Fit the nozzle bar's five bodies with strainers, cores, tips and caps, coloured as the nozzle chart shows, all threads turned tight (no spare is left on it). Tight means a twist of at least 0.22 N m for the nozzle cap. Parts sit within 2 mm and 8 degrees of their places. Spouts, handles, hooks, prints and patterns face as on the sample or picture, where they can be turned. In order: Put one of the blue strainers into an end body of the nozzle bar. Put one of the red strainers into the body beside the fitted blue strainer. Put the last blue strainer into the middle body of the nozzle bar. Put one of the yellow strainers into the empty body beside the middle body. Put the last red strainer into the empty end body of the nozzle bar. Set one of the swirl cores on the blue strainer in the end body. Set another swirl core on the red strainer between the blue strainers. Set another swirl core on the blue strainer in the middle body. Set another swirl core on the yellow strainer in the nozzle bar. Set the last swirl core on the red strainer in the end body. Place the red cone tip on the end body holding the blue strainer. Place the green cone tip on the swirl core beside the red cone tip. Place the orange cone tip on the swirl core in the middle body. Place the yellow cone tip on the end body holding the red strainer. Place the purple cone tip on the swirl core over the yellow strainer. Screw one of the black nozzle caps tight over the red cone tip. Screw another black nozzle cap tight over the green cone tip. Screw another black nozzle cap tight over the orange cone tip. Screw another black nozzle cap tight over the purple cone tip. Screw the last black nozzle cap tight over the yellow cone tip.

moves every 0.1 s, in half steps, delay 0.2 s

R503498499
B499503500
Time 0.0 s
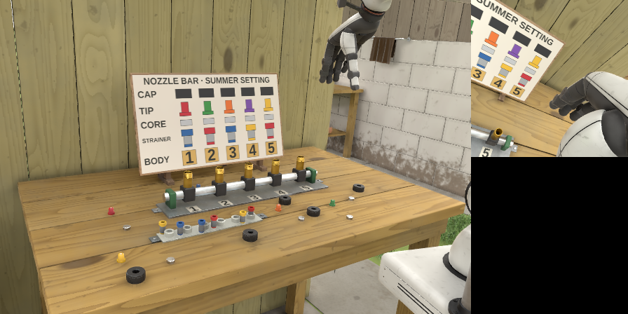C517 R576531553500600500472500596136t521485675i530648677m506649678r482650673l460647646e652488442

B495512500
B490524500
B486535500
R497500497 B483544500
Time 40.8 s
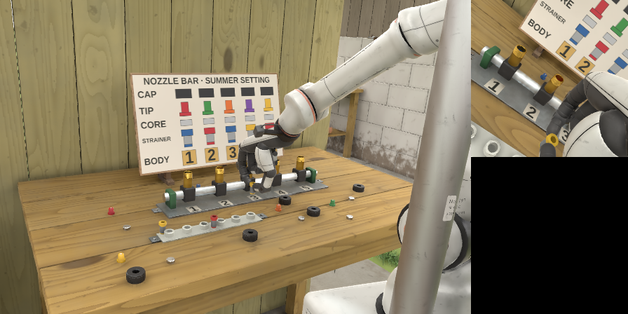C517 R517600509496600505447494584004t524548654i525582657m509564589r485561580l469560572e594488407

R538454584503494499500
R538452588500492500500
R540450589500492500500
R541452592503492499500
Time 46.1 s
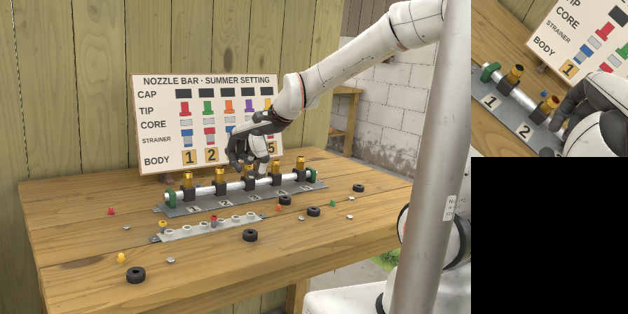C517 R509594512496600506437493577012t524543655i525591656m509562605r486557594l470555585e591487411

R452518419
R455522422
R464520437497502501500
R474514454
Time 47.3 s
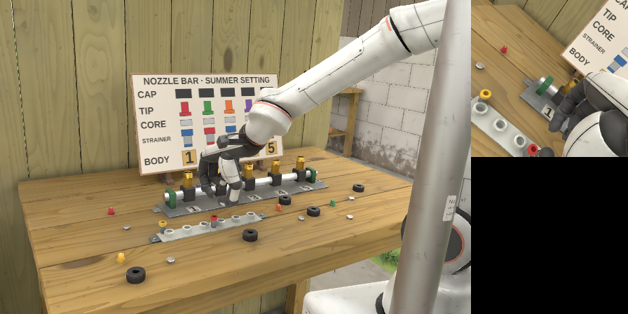C517 R493601485495600505438493578012t524543655i525591656m509562605r486557594l470556585e595487408

R504500502
hold
hold
hold
R499512502
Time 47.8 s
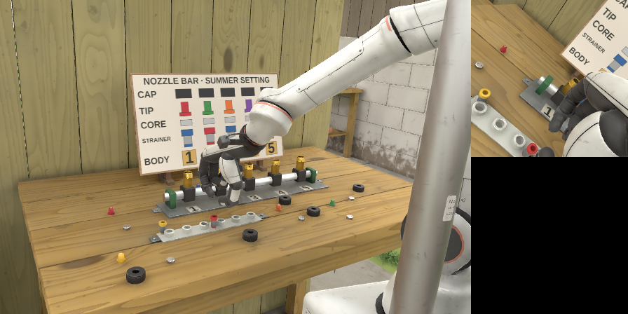C517 R493602485495600505438493578012t524543655i525591656m509562605r486557594l470556585e595487408

R497526503
R497538503
R497540501
R500538500
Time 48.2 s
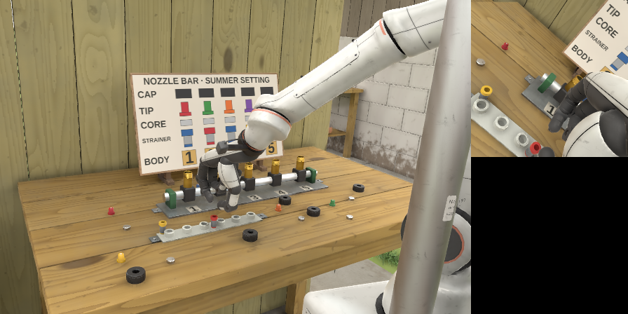C517 R493606485495600505438493578012t524543655i525591656m509562605r486557594l470556585e593487410

R502532501t500503500i500498500
R502524501t500505500i500495500
R502518501
Ri500495500
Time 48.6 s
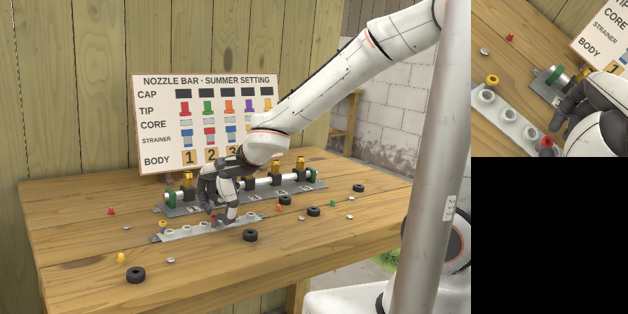C517 R492614485495600504438494578011t524544655i525590656m509562605r486557594l470556585e587488413

Rt500502500i500495500
hold
R503498499t500498500i500499500
Rt500500499i500498499m500500499r500501499l500500499
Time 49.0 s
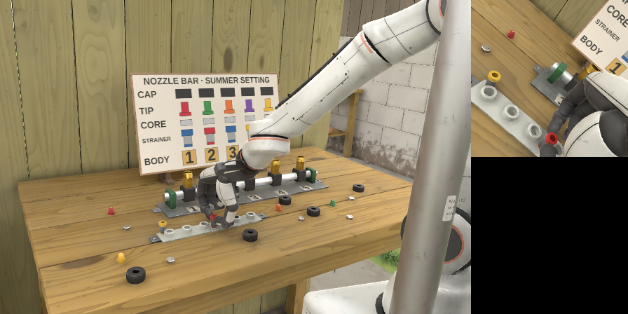C517 R492616486495600505438493578004t524548655i525585657m509562605r486557594l470556585e586488414

Rt501503498i501496498m500500496r500500496l500500496
Rt501505497i501495497m500499495l501500496
Rt501505498m500500495r500500496l501501496
R502496501t501506498i501495498m500500495r500500496l501501496
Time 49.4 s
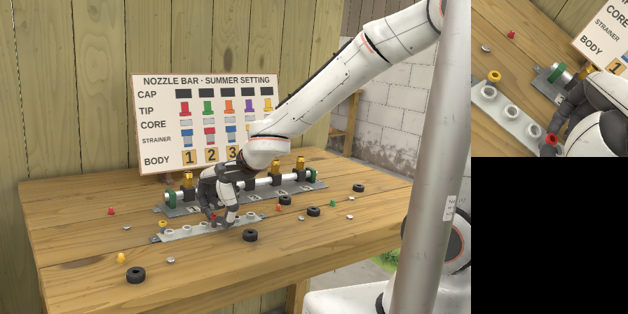C517 R492616485495600505438493578004t524548654i526583656m509562602r486557590l470556582e586488414

R503476503m500500496r500500496
R509456508m500500496r500501496l500501497
R527450529m500500496r500501496l500501497
R544458549498502499500m500500496r500501496l500501497
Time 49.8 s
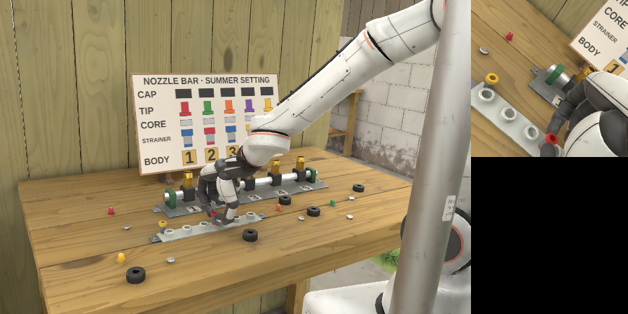C517 R493612486495600505438493578003t525548654i526583656m509562597r486557586l470557578e587488413

R553466564m500500496r500501496l500501497
R557470570500502500500
R558472573m500501497r499502498l500501498
R562470574501502498500
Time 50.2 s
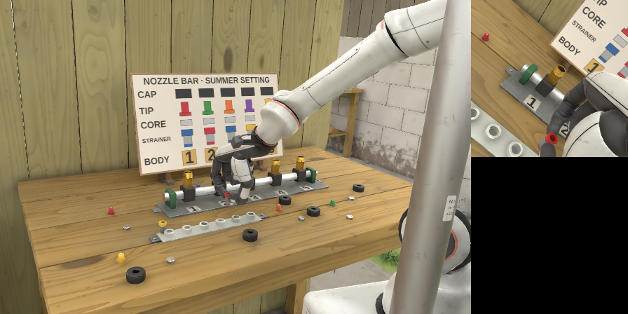C517 R502604498495600504440493579003t525549654i526583656m509562592r486558582l469558574e592487410

R563468577501504498500
R566470580m500502499r500502499
R568470581503502499500
R568468581503504499500
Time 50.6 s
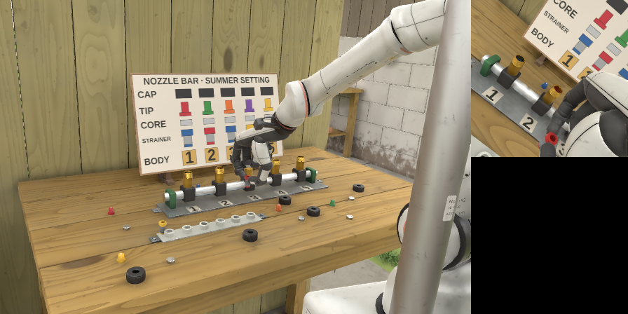C517 R515597514495600504441494581003t525549654i526583656m509563590r486559580l469559573e592487410

R567466583
R567468583501502498500
R567468583501504498500
R567468583
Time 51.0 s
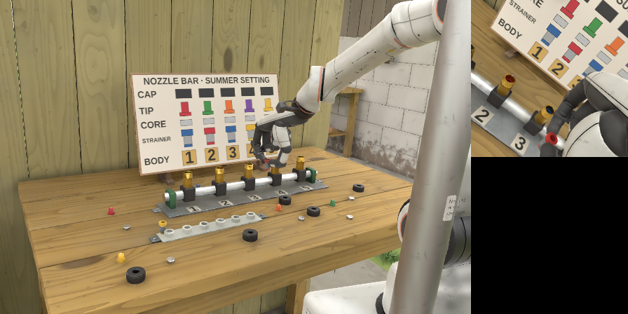C517 R531589535495600504443494582004t525549654i526583656m509564589r486561580l469559573e589488417

R568468581503504499500
R568468581503504499500
R566474580503504499500
R563490577
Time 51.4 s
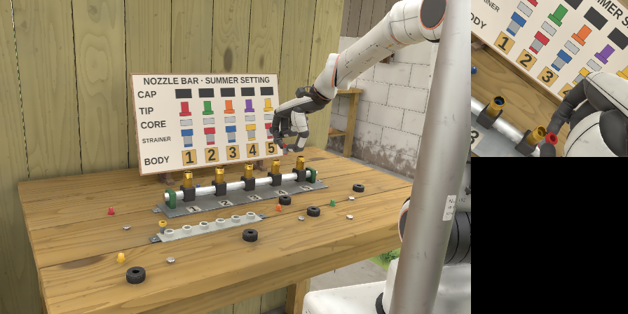C517 R546583553495600505445493583004t525549654i526583656m509564589r486561580l469559573e589489428

R557504570503504499500
R544512554
R527510533
R512504512
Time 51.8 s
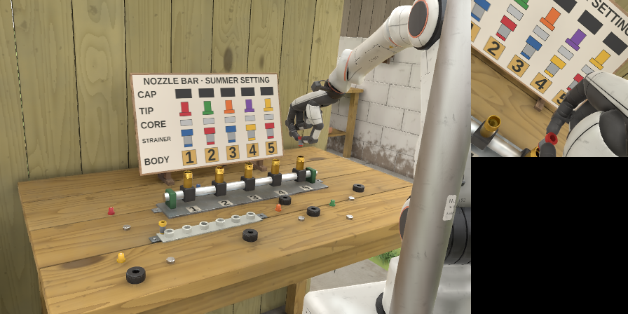C517 R558583569496600505447494585004t525549654i526583656m509564589r486561580l469559573e590493440

hold
hold
hold
R500498500
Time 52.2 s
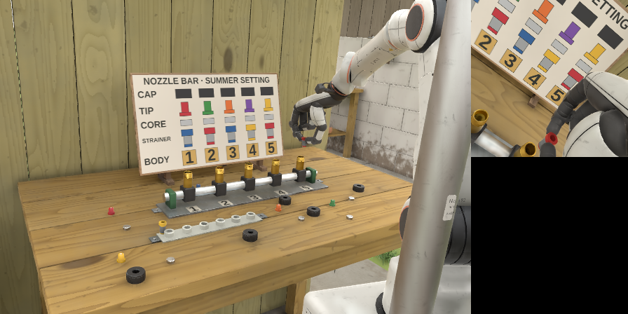C517 R560584570496600506447493585004t525549654i526583656m509564589r486561580l469559573e590493442

hold
R498508499
R495518502
R495528502
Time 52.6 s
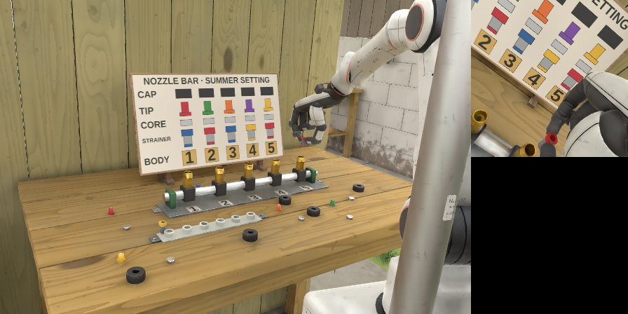C517 R560584571496600506447493585004t525549654i526583656m509564589r486561580l469559573e590493442

R495532502
R497532501
R501526498
R502522496
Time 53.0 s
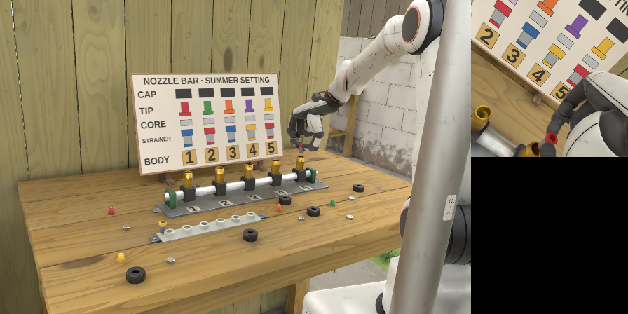C517 R558590571496600506447493585004t525549654i526583656m509564589r486561580l469559573e590494444

R502516496t501504499
R501508498t500502499i500498499
R501502498t500499500i500501500
R501500498t500499500
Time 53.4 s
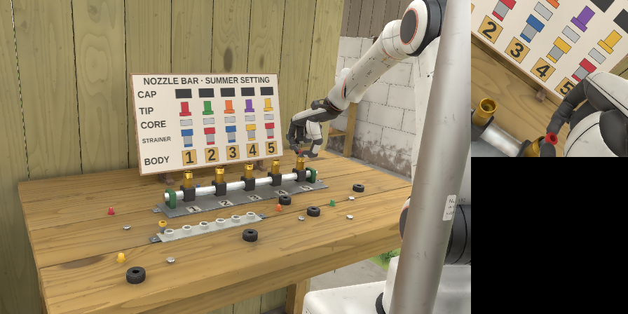C517 R558595571496600506447493585004t525548654i526583656m509564589r486561580l469559573e590495446

Rt500498500i500502500
Rt500498500i500502500
Rt500498500i500502500
Ri499503500m500499503r500499502l500499502
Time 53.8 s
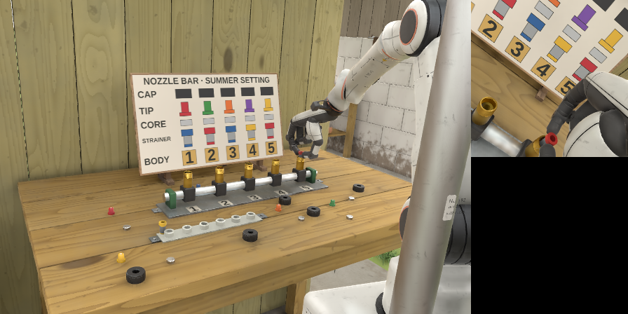C517 R559596571496600506447493585008t524546654i526585656m509564589r486561580l469559573e590495446

Rm500499508r500498506l501498505
Rm500499508r500498505l500498504
Rm500500509r500498509l501498508
Rm500499508
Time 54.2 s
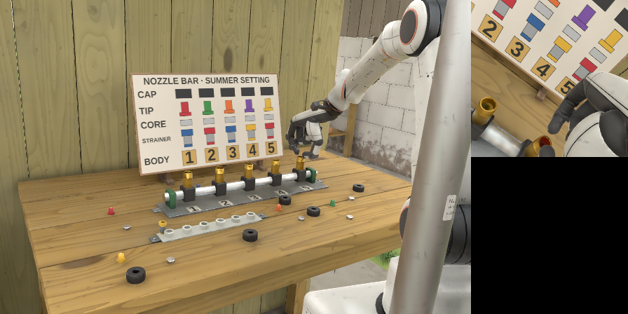C517 R558595571496600506447493585010t524545654i525588656m509563594r486559584l469557576e590495446

Rm500498506r500499507l501499505
R499498497m499499505l501500503
R500496496
Rr500500501
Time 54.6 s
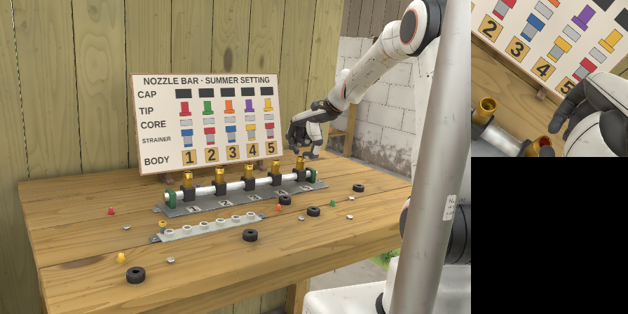C517 R558595571496600506447493585009t524545654i525589656m509561604r486557593l470555583e589495446

Rt500500501l500500501
hold
hold
R499480493t500499500i500501500
R499464482498496499500
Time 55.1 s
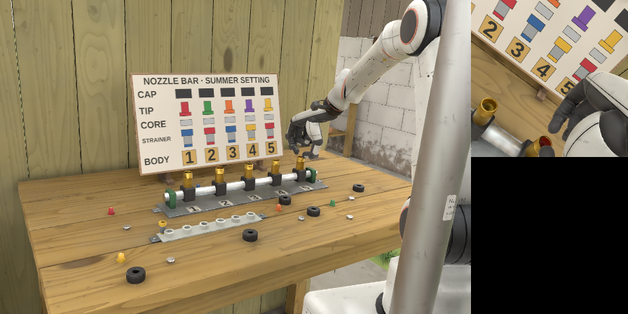C517 R558595571496600506447493585009t524545655i525589656m508561605r486557593l470556585e590495446

R495468455499486497500
R492488427497480497500
R489506408495476496500
R489520404495472496500
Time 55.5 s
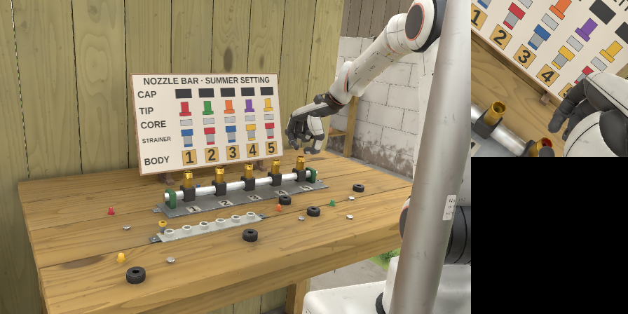C517 R557590564497600505442494581011t524544655i525590657m508562605r486557594l470556585e590493441

R489530404495472496500
R489532404493472495500
R489532404493472495500
R489532404493474497500
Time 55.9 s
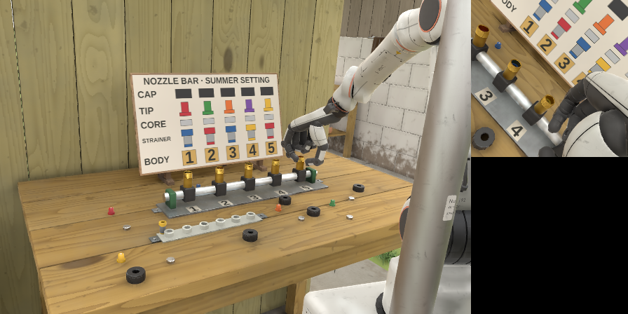C517 R555596541501600502425499566011t524544655i525590657m508562605r486557594l470556585e591489427

R489532404493474497500
R489532404493472495500
R488530410493474495500
R489528419493478497500
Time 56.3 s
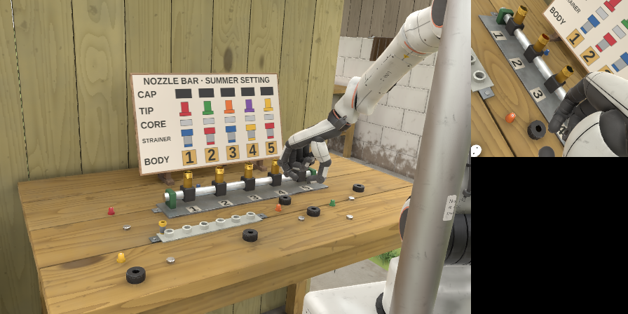C517 R552602523503600500415503552011t524544655i525590657m508562605r486557594l470556585e591488420

R493522434494482498500
R496516453496486498500
R498508475
hold
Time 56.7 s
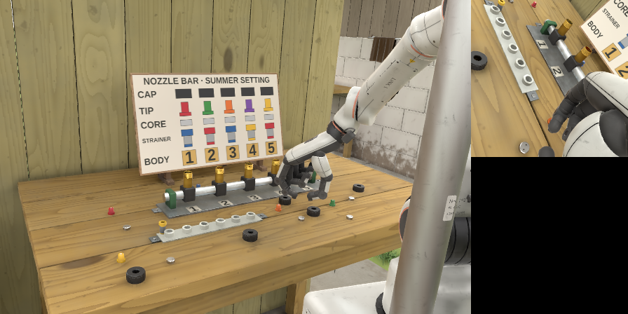C517 R550607506506600499407506537011t524544655i525590657m508562605r486557594l470556585e592487412

hold
hold
hold
hold
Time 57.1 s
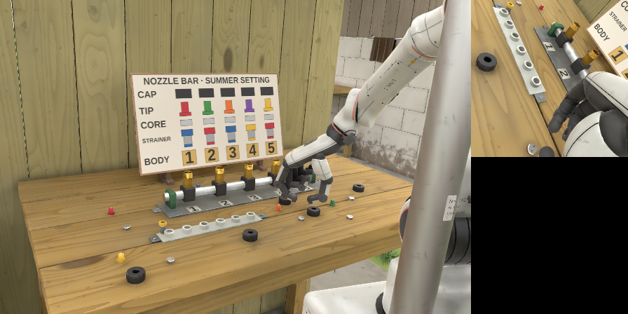C517 R550608505506600498407507536011t524544655i525590657m508562605r486557594l470556585e592487412

R502500501
hold
R500500500
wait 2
R501512494
R502526490500498500500
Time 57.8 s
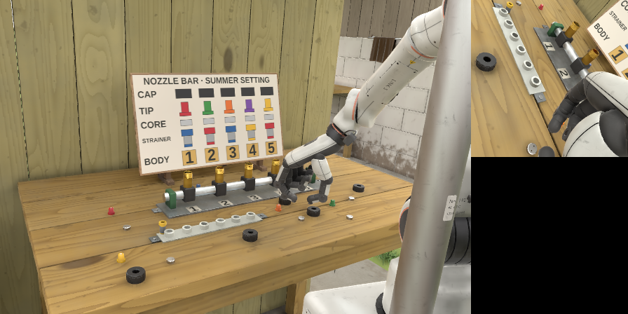C517 R550608505506600497407507536011t524544655i525590657m508562605r486557594l470556585e592487412

R501536492
R500538496
R500534496
R501528498
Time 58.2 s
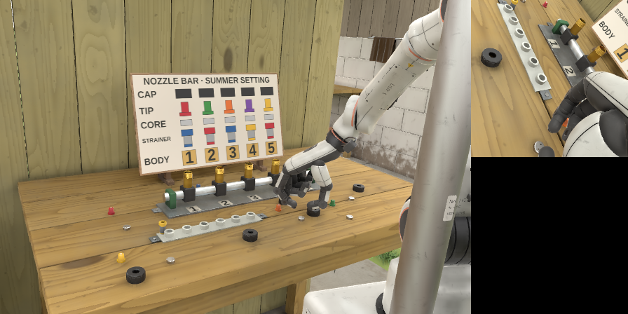C517 R550614503506600497407507535011t524544655i525590657m508562605r486557594l470556585e591488416

R502520501
R501514498
R501506498
hold
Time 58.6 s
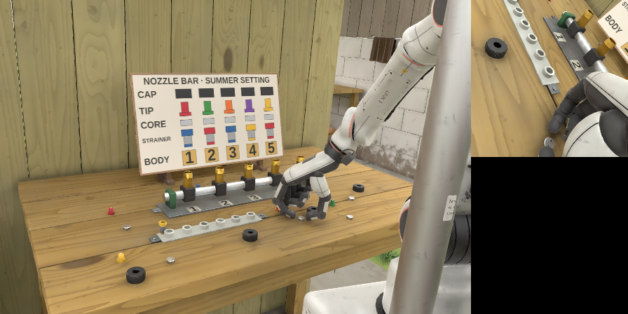C517 R550620503507600497407507535011t524544655i525590656m508562605r486557594l470556585e591488419

hold
R501500498t500505500i500496501
R501496498
Rt500505500i500496501
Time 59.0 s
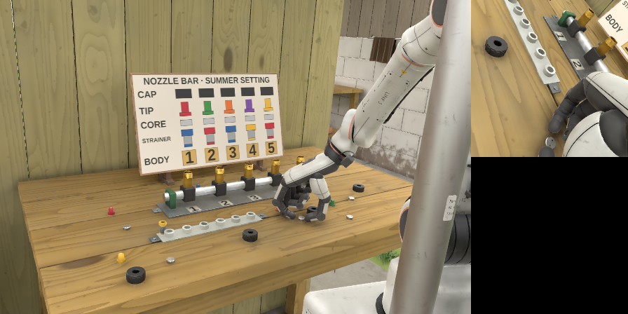C517 R550620503506600497407507535010t524544655i525589656m508562605r486557594l470556585e591488419

R503498499t500503500i500495500
Ri500494500
Rt500502500i501494500
Rt500503500i501494500
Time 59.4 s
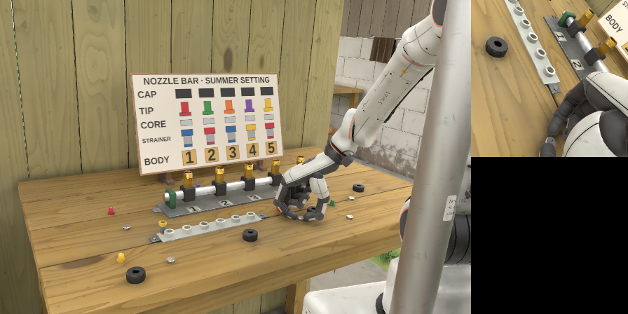C517 R550620503506600497407507535003t524549655i525585657m508562605r486557594l470556585e591488419

Rt500500499i500498498l500500499
Rt500503498i500496497m500500496r500500497l501500497
Rt501504497r500500496l501501496
R500498500t501505498m500500495r500500496l501501496
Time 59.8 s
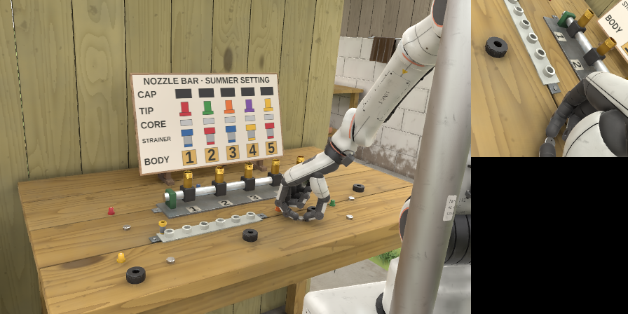C517 R550620503506600497407507535002t524549655i526582657m509562604r486557593l470556584e591488419

R500490500t501504498i501497499m500500495r500500496l501501496
R500482500t500503499r500500496l500500497
R494468499m500501496r499501497l500501497
R481456503r499502498
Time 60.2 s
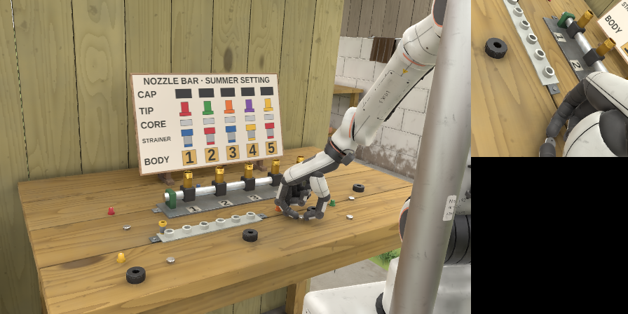C517 R550618503506600498407507535002t524549655i526582657m509562598r486557587l470557579e591488418

R452448510
R426450514
R412452519498502499500
R407452519499502502500
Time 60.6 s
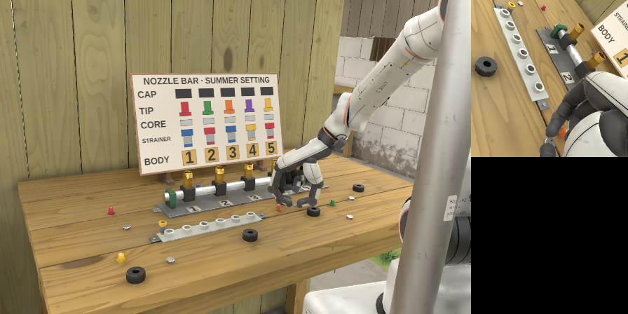C517 R543609505507600498407507535002t524549655i526582657m509563596r486559585l470558577e591488414

R407452519
R407450519t501504498r500500499
R407452519t501505498m500500498r500501498l500500499
R409452520501502503500i500496498m500500497r500501497l500500498
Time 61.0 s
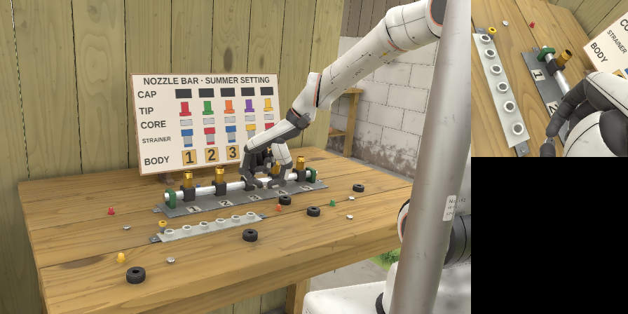C517 R522599509507600497407508536002t524549655i526582657m509563596r486559585l470558577e589488418

R409452520t501506498m500501496r500501497l500501497
R409452520m500501496r500501497
R406452521i501495498r500501497l500501498
R407456519r499502498
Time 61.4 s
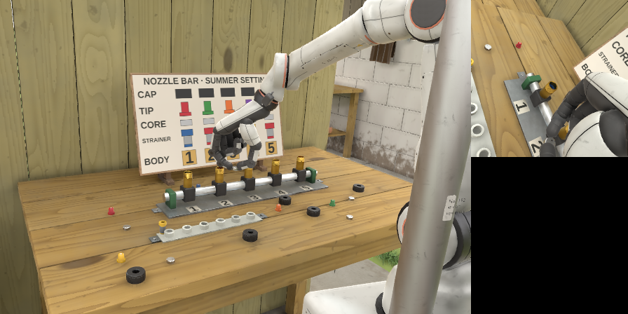C517 R501589514507600497407508537002t525549655i525582657m509563592r486560582l469558574e583489424

R410474518501502503500
R414494518
R433508515
R454510511
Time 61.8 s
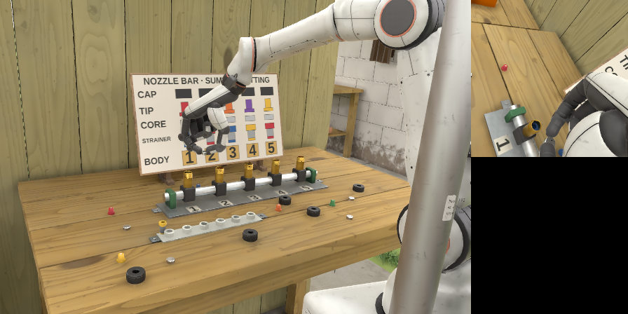C517 R481582518507600497408508538002t525549655i526582657m509564590r485561580l469559573e574492433

R478506506
hold
Rt501504498i501496498m500500499r500500499l501500499
Rt500503498i500497498m500500501r500499501l501500501
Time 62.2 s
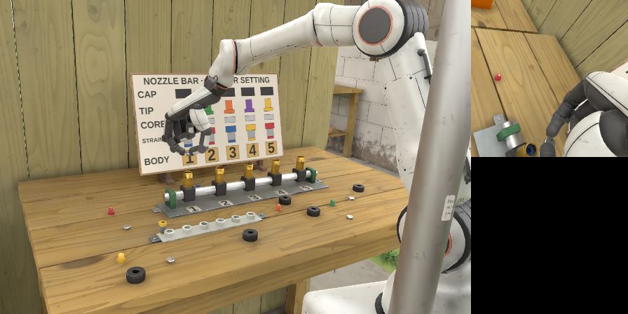C517 R471584520507600497408508538002t525549655i526582657m509564590r485561580l468559573e567496438

Rm500499503r500499503l501499502
Rm500499505r500498504l501499504
Rm500499505r500499504l501499503
hold
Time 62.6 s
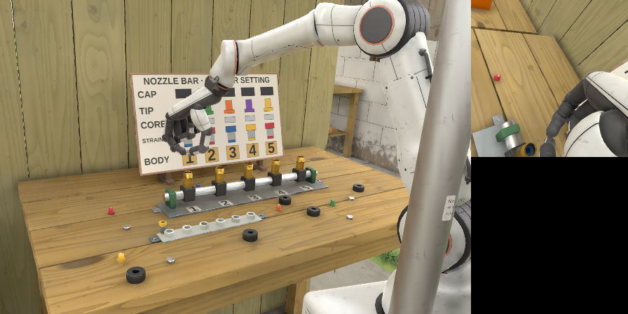C517 R472584521506600497408507538002t524549655i525582657m509563593r486560583l469558575e567496438

hold
R505508493
R505520489
R502528490
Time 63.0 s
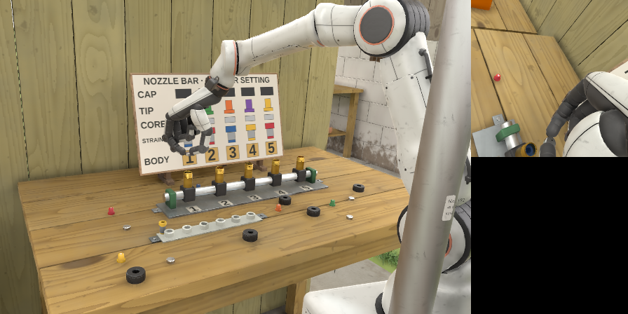C517 R472584520506600497408507538002t524549655i525582657m509562595r486559585l469558577e567496438

R503532493
R502532494t501503499m500500501r500499501l501499501
R502528496
R503522499
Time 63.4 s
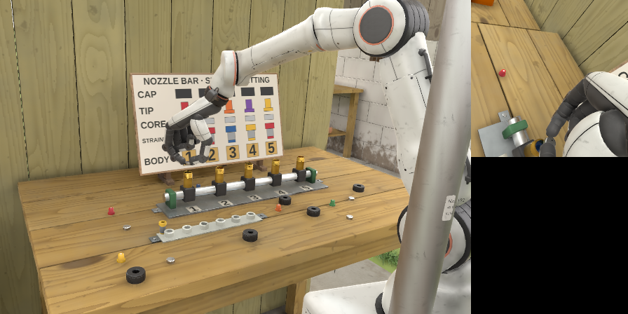C517 R472591519506600497408507538002t524549655i525582657m509562595r486559585l469558577e567496438

R503514499t500502499i500498499
R503504499t500501500i500499500
R503502499t500499500i500501500l500501500
Rt500498500i500502500
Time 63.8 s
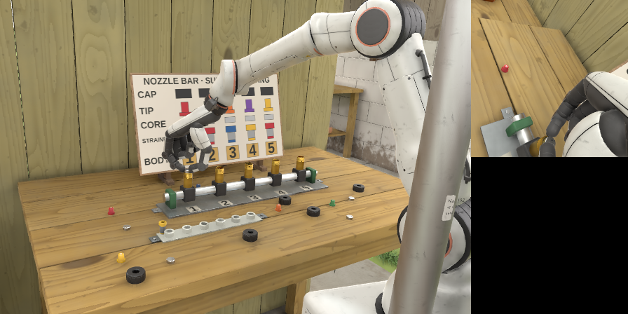C517 R472595519506600497408507538002t525549655i525582657m509562596r486558586l470557578e566496439

Rt500498500i500503500
Rt500498500
Rt500499500i499503501
Rm500500499
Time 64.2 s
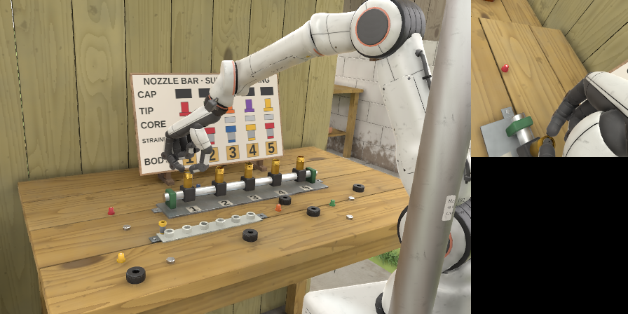C517 R472596519506600497408507538005t525547655i526584656m509562596r486558586l469557578e566497439

Ri499503501
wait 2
R501476494t500498500i499503500m500500503r500500502l501499501
R493458486500502500500t500497500i500503500m500498505r500500503l501498504
R471470461502504501500m500500508r500498504l501498504
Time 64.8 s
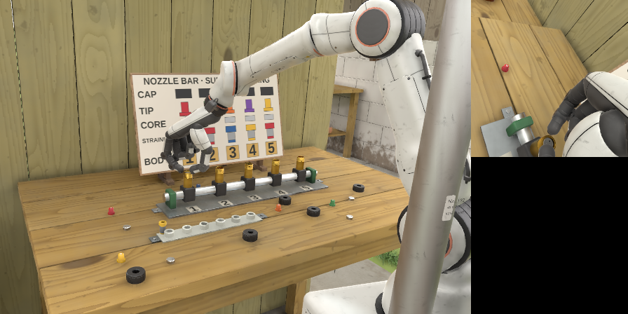C517 R472594518506600497408507538007t525546655i525587657m509562596r486558586l469557578e566496439

R449504437500506500500m500500506r500498504l501499504
R437526423500508500500m500500503r500500503
R436536421500508500500m500500502r500500503l500500502
R439542419500506500500l500500502
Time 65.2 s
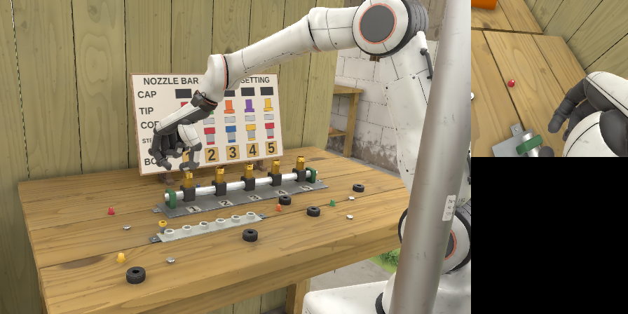C517 R461594507506600497409507542011t525544655i525590657m509561604r486557591l470555583e564495434

R440542422501506503500m500501502r500500502
R441540425501508503500i500499499
R443536430499506502500
R456528444499504502500
